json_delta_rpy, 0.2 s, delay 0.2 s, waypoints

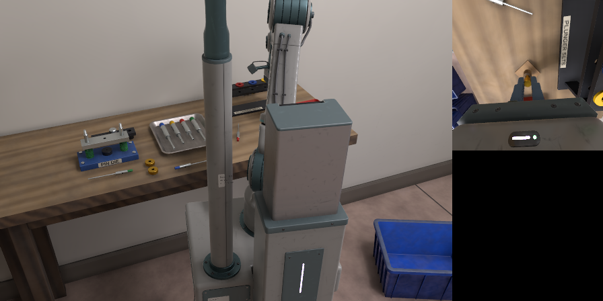R 532 -124 64, -1 0 -100, 98 19 -1, 14. Base. Camera -820 242 808, 82 -12 -56, -15 -99 -1

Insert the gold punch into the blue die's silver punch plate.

{"arm": {"position": {"x": -0.6, "y": 3.4, "z": 79.4}, "rotation": {"roll": 0.0, "pitch": -0.1, "yaw": 0.0}, "grip": 0.00}, "base": {"forward": 0.2, "left": 0.0, "turn_left": 0.0}}
